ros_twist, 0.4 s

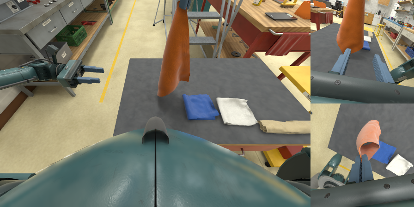R 501 -79 1204, -1 15 -99, 64 -76 -12, 2. L 458 224 993, 0 -100 -10, -100 0 0, 49. Base. Head 0 54. Camera 102 0 1299, 58 0 -81, 0 -100 0

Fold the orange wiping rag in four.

right_twist: {linear: {x: 0.000, y: 0.000, z: 0.000}, angular: {x: 0.00, y: 0.00, z: 0.00}}
right_gripper: {position: 0.000}
left_twist: {linear: {x: 0.000, y: 0.000, z: 0.000}, angular: {x: 0.00, y: 0.00, z: 0.00}}
left_gripper: {position: 0.049}
cmd_vel: {linear: {x: 0.000, y: 0.000}, angular: {z: 0.000}}
head: {pan: 0.00, tilt: 0.00}
